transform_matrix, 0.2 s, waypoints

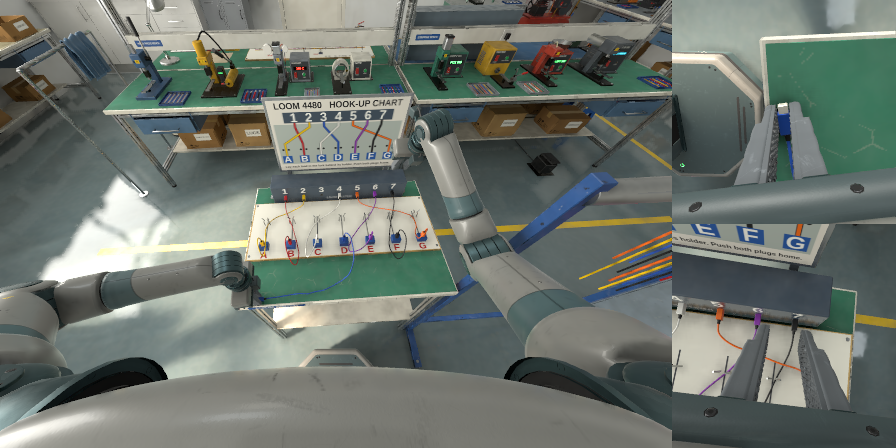R 762 -229 1062, 50 3 -87, 7 -100 0, 32. L 363 272 815, 0 0 -100, 99 17 0, 13. Base. Head 0 54. Camera 128 1 1594, 58 0 -82, 0 -100 0
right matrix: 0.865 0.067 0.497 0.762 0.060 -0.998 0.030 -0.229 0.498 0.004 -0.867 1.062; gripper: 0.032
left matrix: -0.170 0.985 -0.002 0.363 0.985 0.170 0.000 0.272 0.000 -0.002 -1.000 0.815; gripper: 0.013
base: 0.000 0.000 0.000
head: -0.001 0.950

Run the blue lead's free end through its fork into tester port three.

right matrix: 0.865 0.067 0.497 0.762 0.060 -0.998 0.030 -0.228 0.498 0.004 -0.867 1.061
left matrix: -0.170 0.985 -0.001 0.363 0.985 0.170 0.000 0.271 0.000 -0.001 -1.000 0.815; gripper: 0.000
head: -0.002 0.950
